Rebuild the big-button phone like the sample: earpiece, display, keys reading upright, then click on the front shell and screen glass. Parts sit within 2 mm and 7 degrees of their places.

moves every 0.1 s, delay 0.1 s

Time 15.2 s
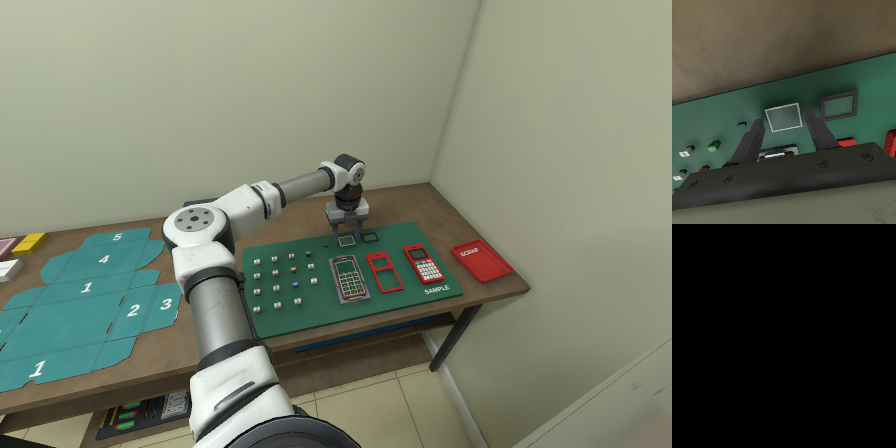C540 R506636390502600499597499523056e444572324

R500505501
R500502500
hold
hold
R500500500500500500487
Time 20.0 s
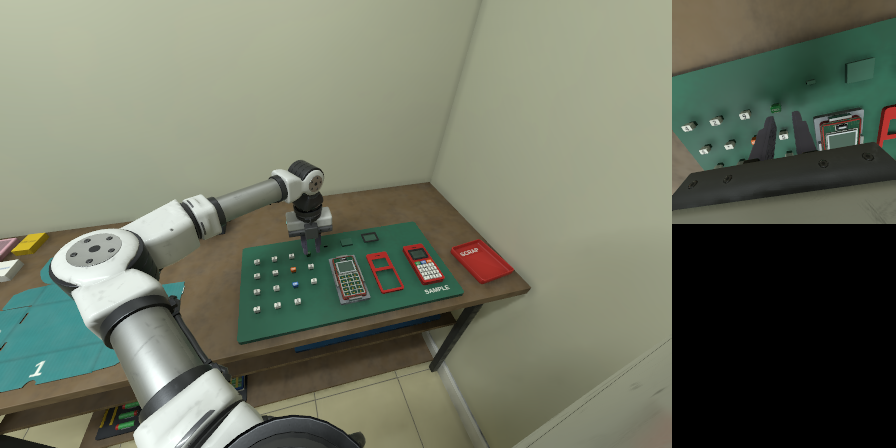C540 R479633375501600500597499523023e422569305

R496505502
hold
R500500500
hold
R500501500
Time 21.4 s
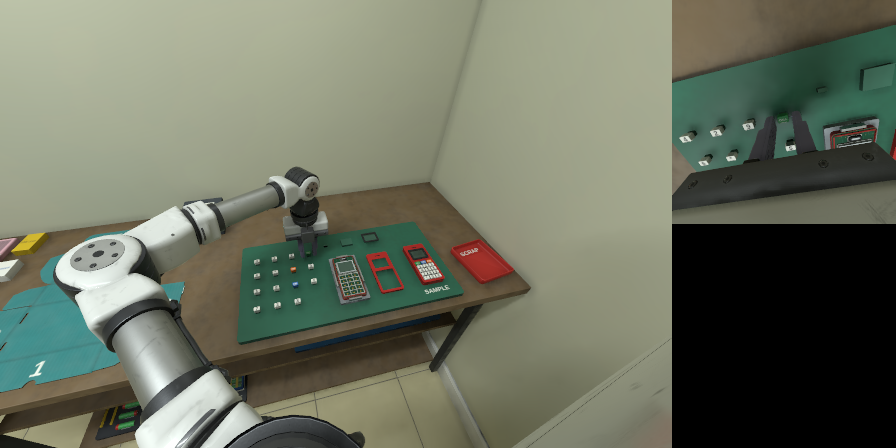C540 R479637376501600500597499523014e422571305

hold
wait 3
R500495500
R501490499
R506484494
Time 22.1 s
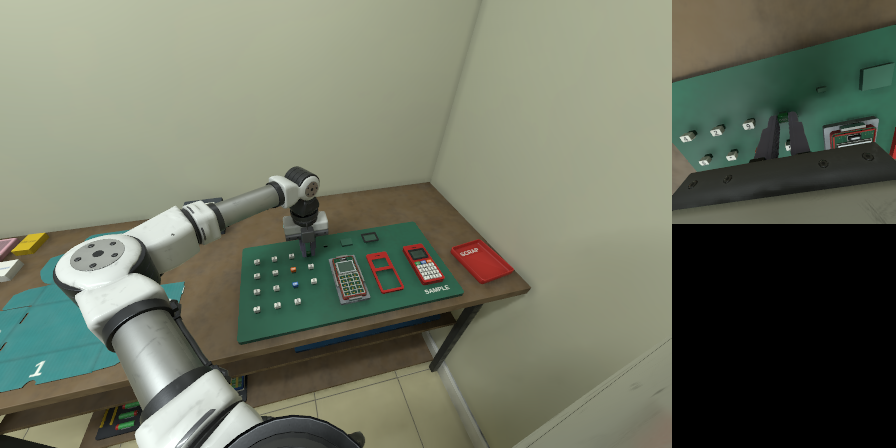C540 R479635376501600500597499523014e422570305

R513482488
R523486479
R532494471
R535498468
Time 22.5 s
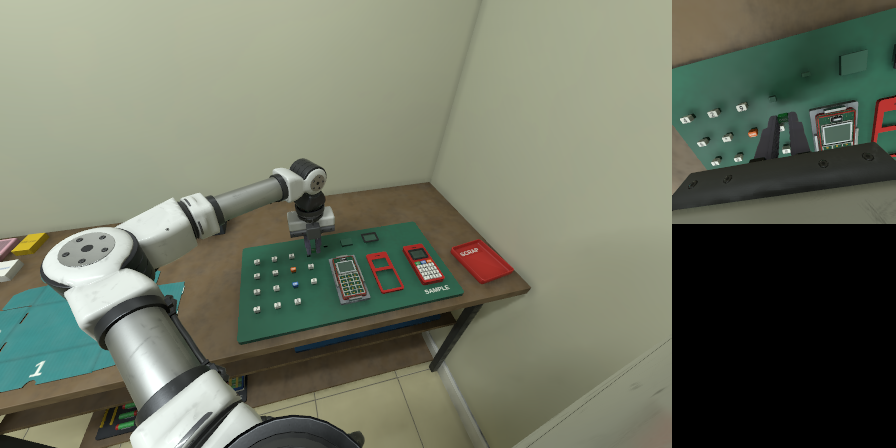C540 R486629369501600500597499523014e422566304

R535500468
R530504473
R524508479
R514510487
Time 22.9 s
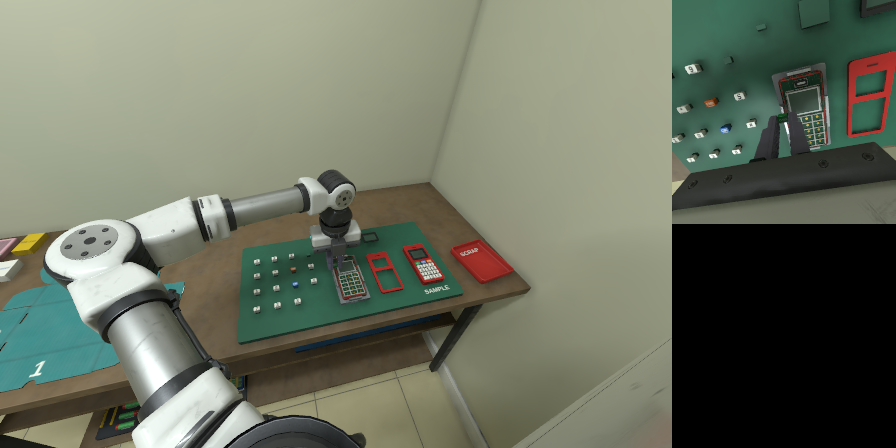C540 R499630357500600500597500523014e424565306

R506510495
R502506499
hold
hold
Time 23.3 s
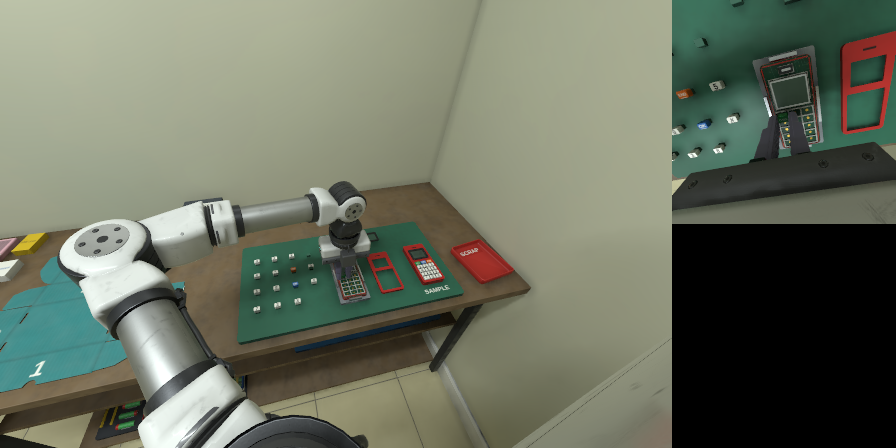C540 R503634354501600500597499523014e425566308

R499502500
R499504500
R500504500
R500502500500500500506
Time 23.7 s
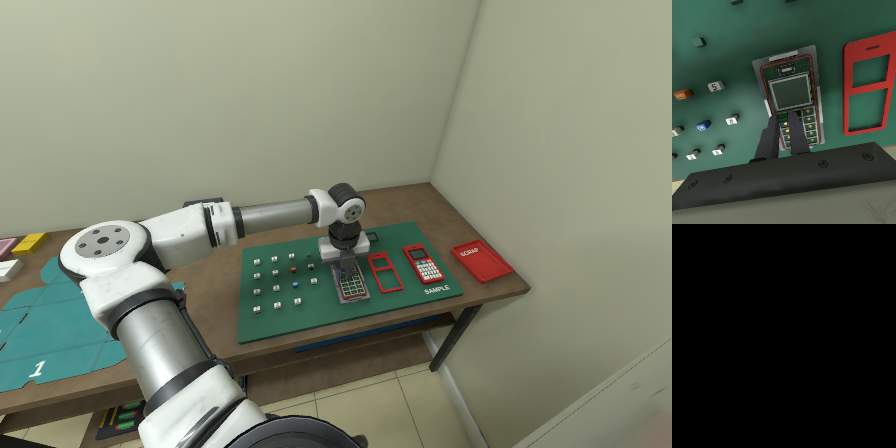C540 R503635354501600500597499523014e425567307

R500501500
hold
hold
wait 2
R499496500
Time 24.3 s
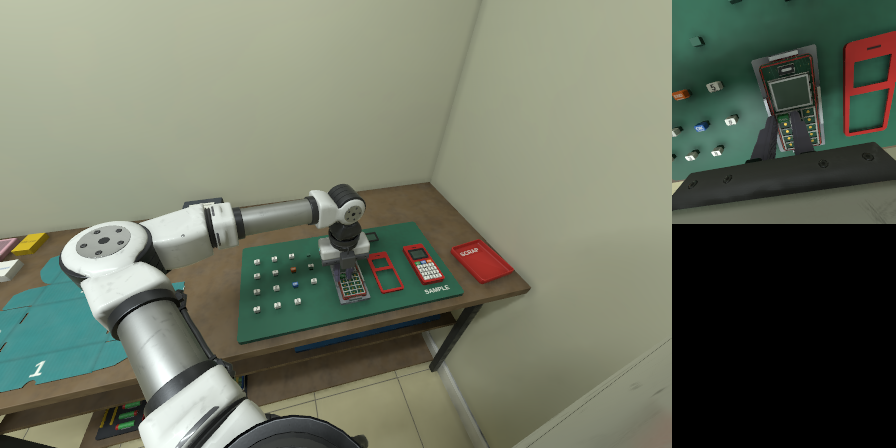C540 R503635354501600500597499523020e425567307

R496492501500500500503
R487491503
R476493505
R465496507
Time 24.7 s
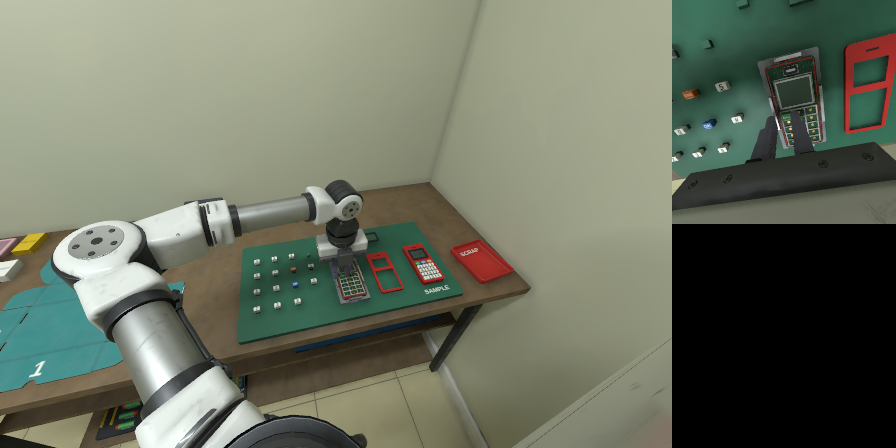C540 R499632355501600500597499523021e422565304

R459498509
R456500510
R456501510
R462503508
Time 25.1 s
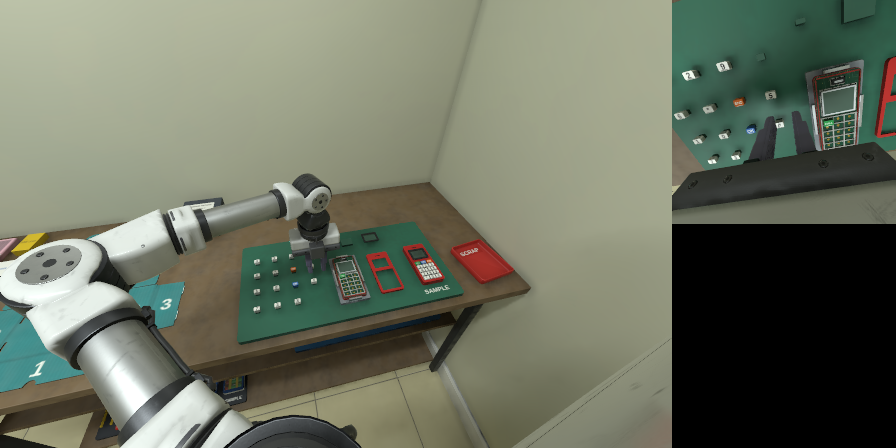C540 R481631359501600500597499523023e415566294

R470505506
R482508504
R493508502
R498505501
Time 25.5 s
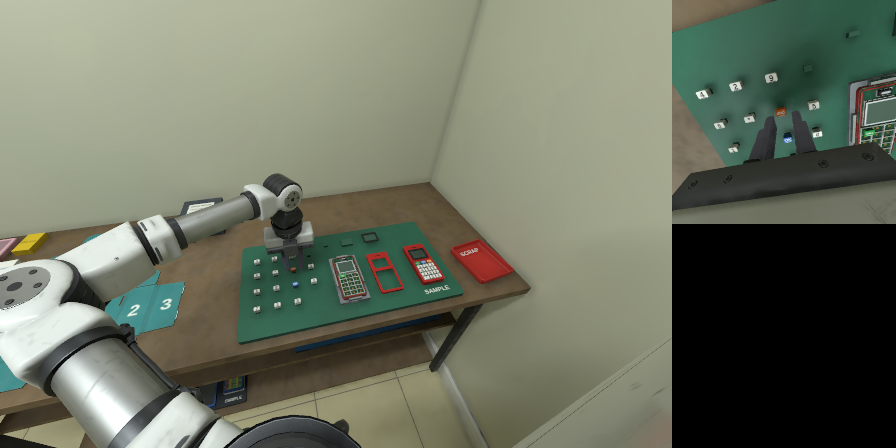C540 R470633361501600500597499523023e413568291

R499502500
hold
hold
R500503500
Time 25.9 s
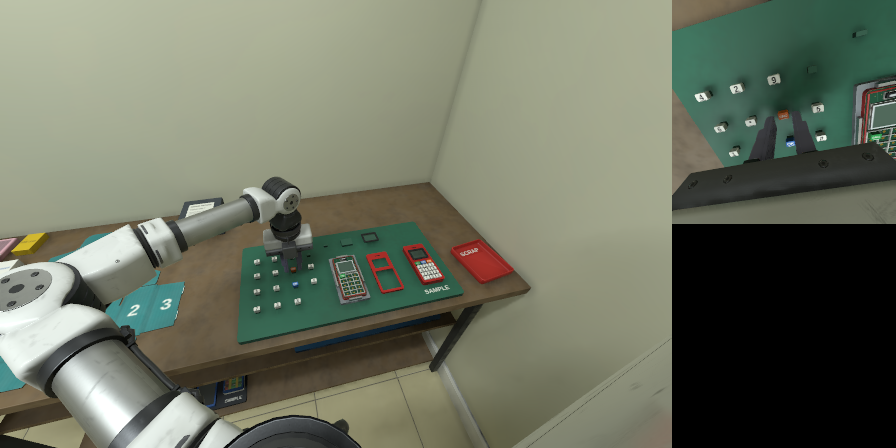C540 R470635361501600500597499523023e412568291

R500506500
R500506500
R500504500
hold
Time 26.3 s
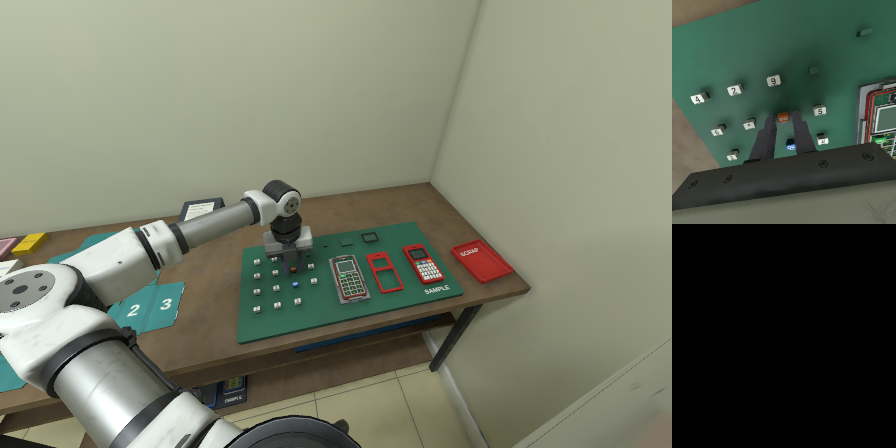C540 R469637361501600500597499523023e412569291

hold
R500500500500500500489
hold
hold
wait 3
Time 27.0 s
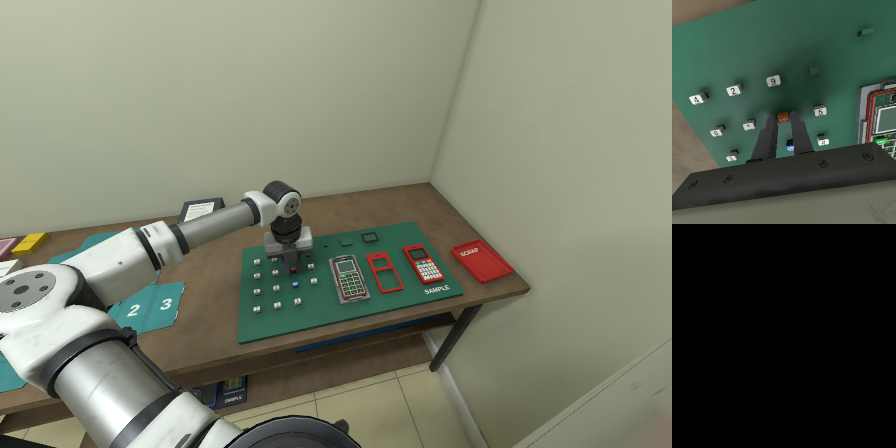C540 R469637361501600500597499523014e412570291

hold
hold
R500495500
R502490500
R508484499
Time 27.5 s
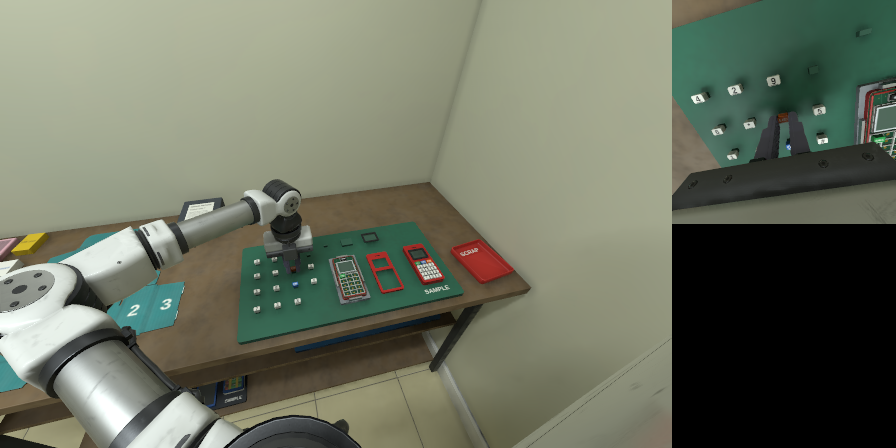C540 R470636361501600500597499523014e412569291

R517482498
R530486496
R541493495
R546497494
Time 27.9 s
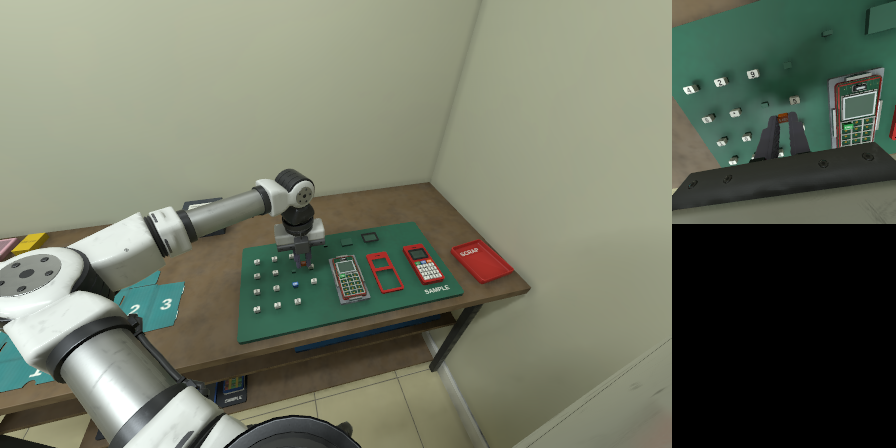C540 R479629360501600500597499523014e415566294

R547500494
R547501494
R545502494
R539504495
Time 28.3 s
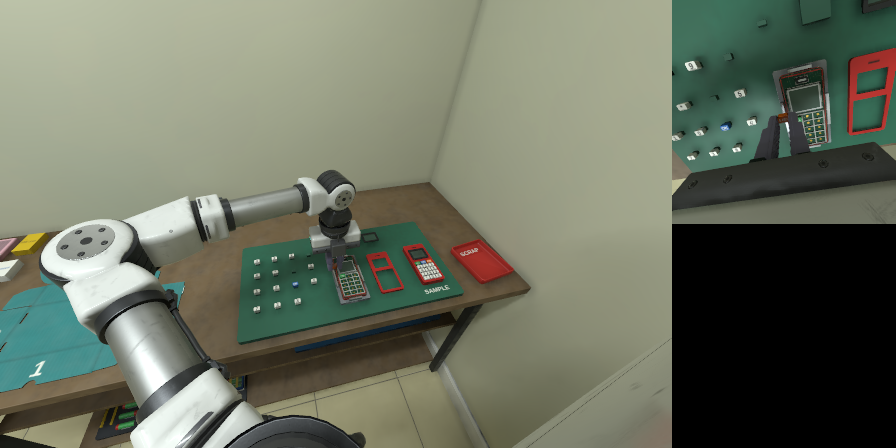C540 R502629357500600500597500523014e426564308

R530507496
R518510498
R507510499
R501506500
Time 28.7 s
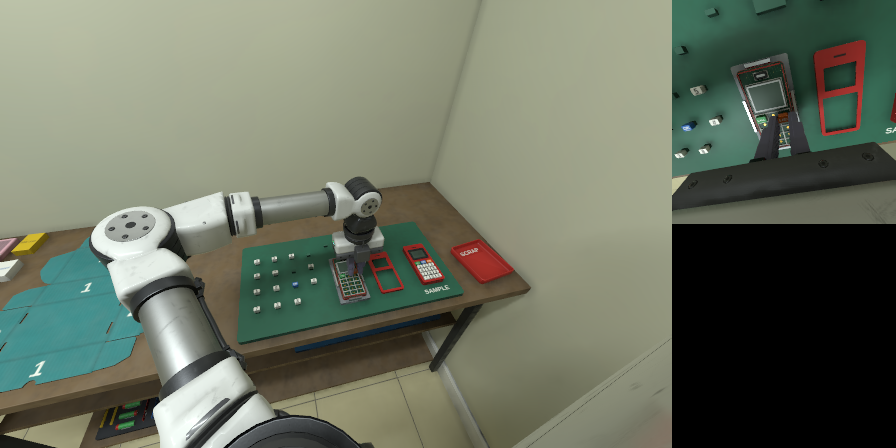C540 R511633356501600500597500523014e431565313

hold
hold
R500502500
R501504500
R501504499
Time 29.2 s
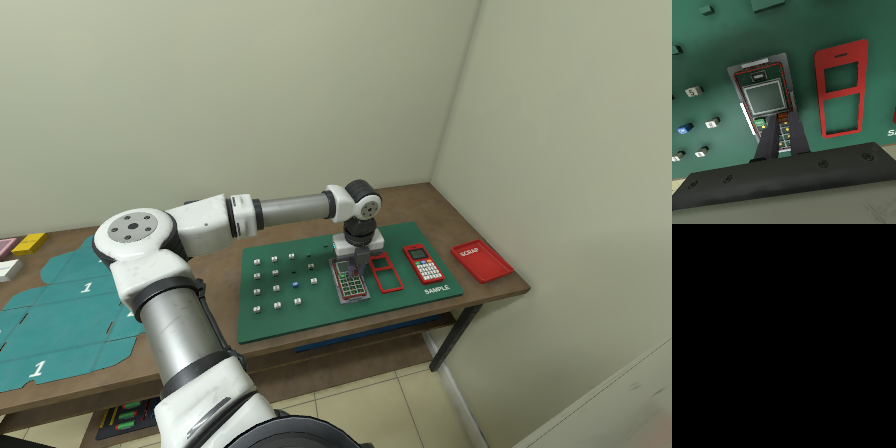C540 R511634356501600500597499523014e431566313

R500502500500500500506
hold
R500501500
hold
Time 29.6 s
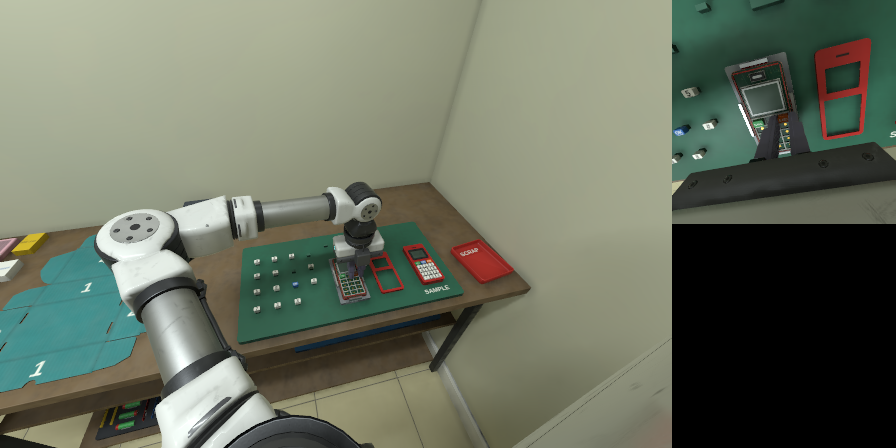C540 R511635356501600500597499523016e431566314

hold
hold
R498495500
R494491499500500500503
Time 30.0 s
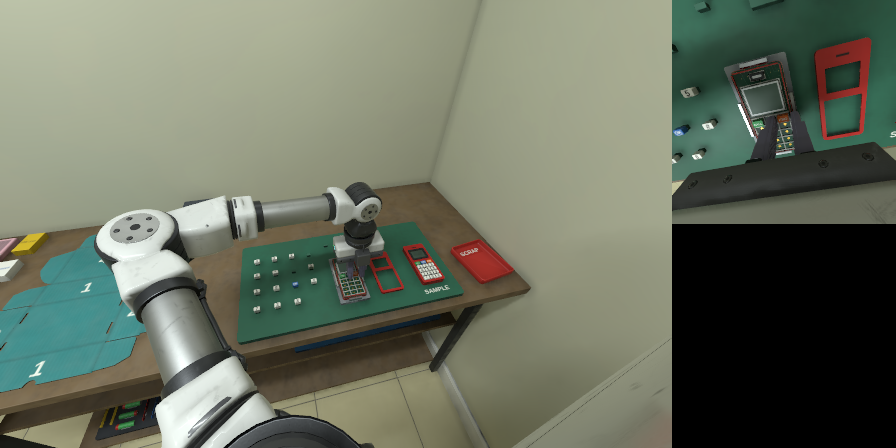C540 R511634355501600500597499523020e431566313

R483491496
R470493494
R459496493
R453499491
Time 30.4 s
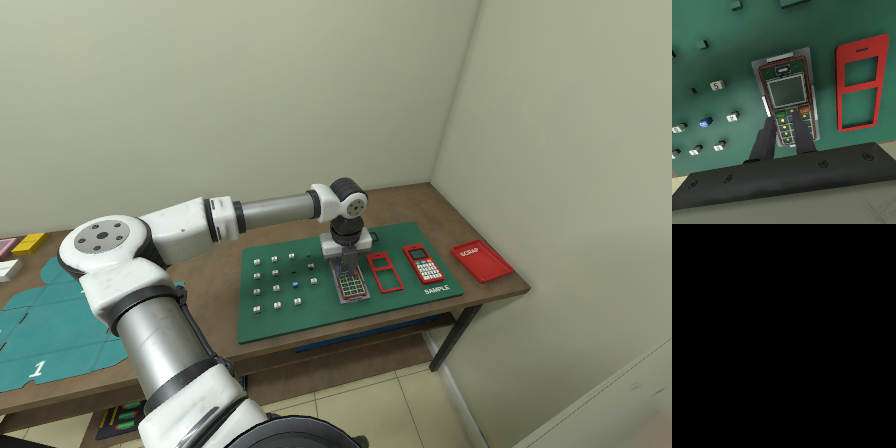C540 R499631353501600500597499523023e423564304

R450500490
R449500490
R449500490
R449500489
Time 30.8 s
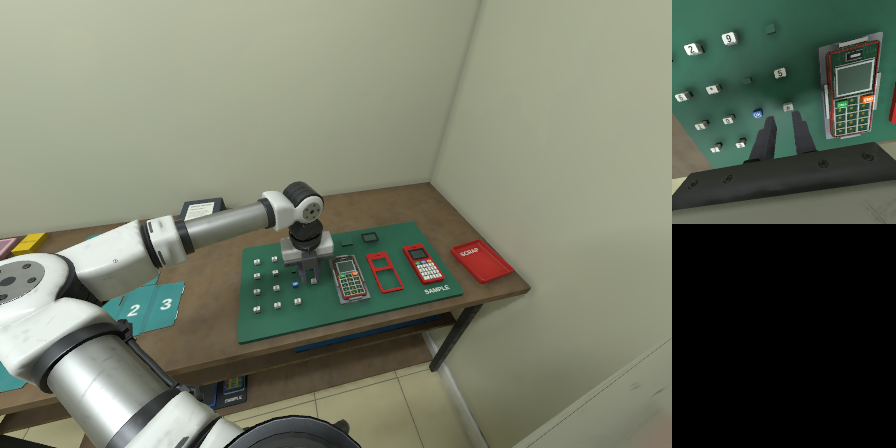C540 R479631349501600500597499523023e413565291

R449500490
R450501490
R456503491
R465505493
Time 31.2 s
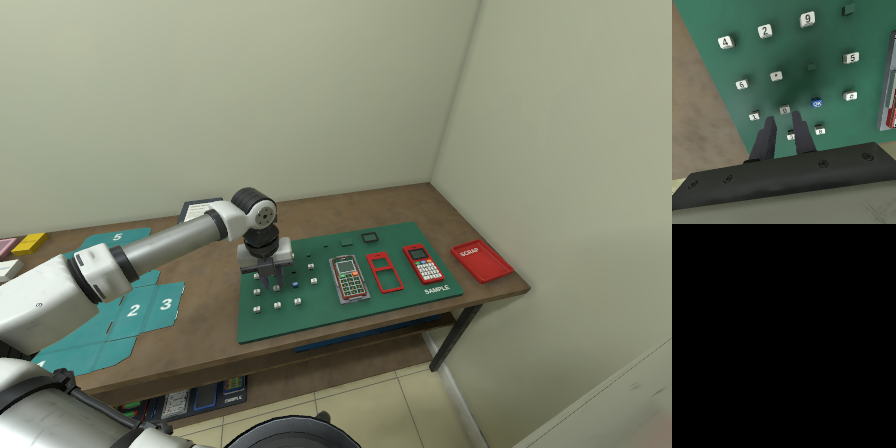C540 R455632345501600500597499523023e404566270

R478508496
R489509498
hold
R499502500
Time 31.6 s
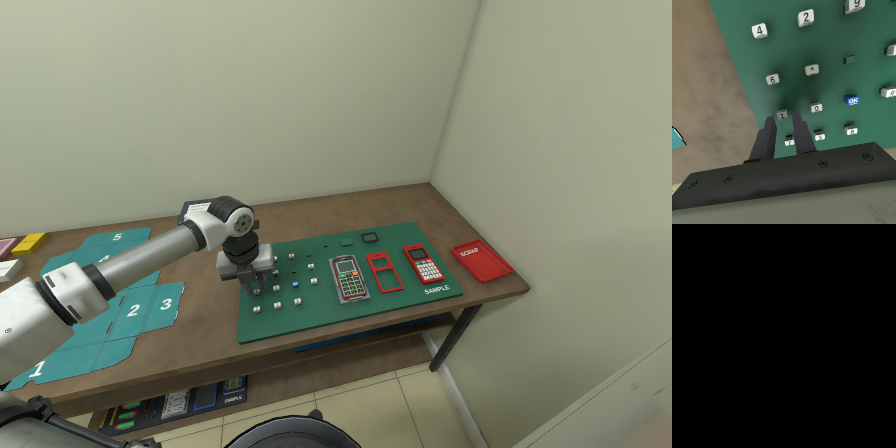C540 R449635343501600500597499523023e403568266

hold
hold
R500503500
R500506500
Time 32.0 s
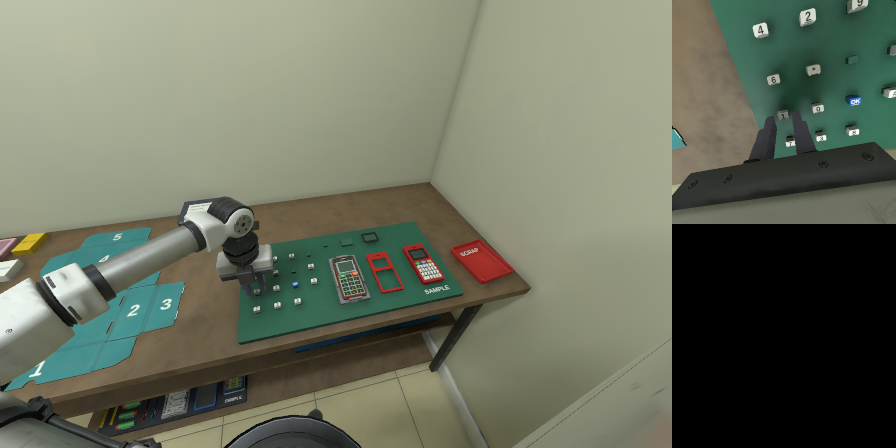C540 R449635343500600500597500523023e403568266

R500506500
R500503500
hold
R500500500500500500489
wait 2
